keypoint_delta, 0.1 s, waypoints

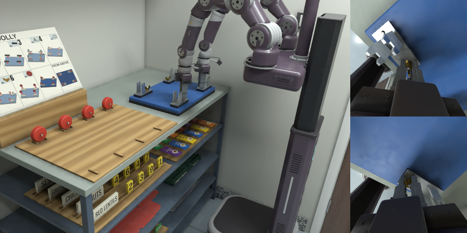R 173 566 1683, -1 100 1, -24 -1 97, 14. L 69 565 1503, 0 100 0, -25 0 97, 14. Base. Camera 634, 2 42 91, 100 -5 0

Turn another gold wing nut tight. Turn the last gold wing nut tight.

R501500499492500502512500495 L501501499509499497489499504 B500500500
